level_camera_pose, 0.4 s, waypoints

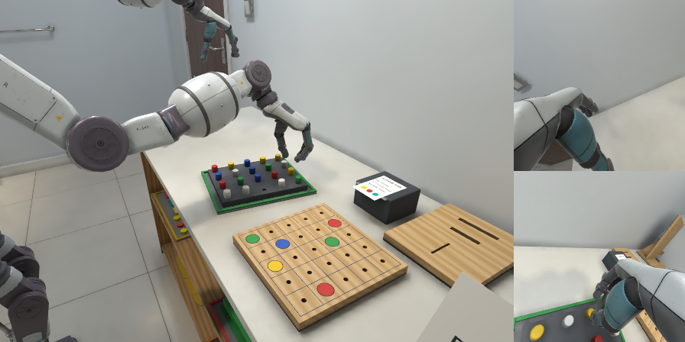R 96 416 898, -1 100 1, 92 1 -38, 22, tips 22 37 153, 33 79 154, 9 79 154. L -142 175 1272, 0 100 0, -77 0 -64, 119, tips 22 14 152, 30 -130 154, 6 -130 154. Camera 512, -1 47 88, 100 3 0
R524604474499600501592501462022t500500500i500500500m500500500 L464544568500600500423500436119t500500500i500500500m500500500

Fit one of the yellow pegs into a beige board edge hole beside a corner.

R524606475500600501592501461023t500499500 L465543569500600500423500436119
